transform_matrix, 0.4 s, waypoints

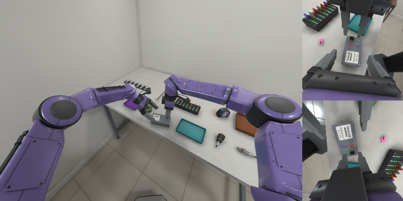R 553 -142 86, 0 0 -100, 95 -32 0, 34. L 569 -56 73, -23 -70 -68, -95 32 0, 94. Camera 134 -6 557, 75 -5 -65, -7 -100 0
right matrix: 0.316 0.949 0.000 0.553 0.949 -0.316 0.004 -0.142 0.004 -0.001 -1.000 0.086; gripper: 0.034
left matrix: -0.213 -0.949 -0.233 0.569 -0.646 0.316 -0.695 -0.056 0.733 0.002 -0.680 0.073; gripper: 0.094

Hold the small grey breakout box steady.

right matrix: 0.314 0.949 -0.001 0.552 0.949 -0.314 0.003 -0.142 0.002 -0.002 -1.000 0.077
left matrix: -0.215 -0.948 -0.234 0.565 -0.646 0.318 -0.695 -0.065 0.733 0.001 -0.681 0.052
